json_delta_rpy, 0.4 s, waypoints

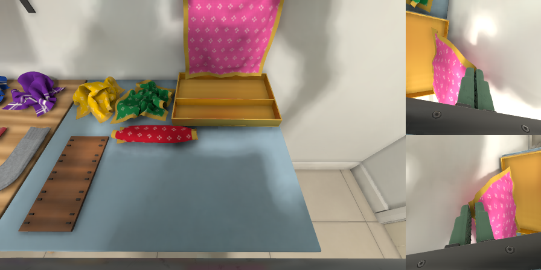R 702 -174 274, 53 1 -85, -85 0 -53, 8. L 696 36 276, 53 -1 -85, 85 1 53, 1. Base. Head 0 54. Camera 242 0 372, 58 0 -81, 0 -100 0

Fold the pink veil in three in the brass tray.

{"right": {"position": {"x": 9.7, "y": -1.4, "z": -16.5}, "rotation": {"roll": 0.0, "pitch": -0.2, "yaw": 0.0}, "grip": 0.04}, "left": {"position": {"x": 8.9, "y": 1.4, "z": -16.2}, "rotation": {"roll": -0.4, "pitch": -0.7, "yaw": 0.0}, "grip": 0.00}, "base": {"forward": 0.2, "left": -0.1, "turn_left": 0.0}}
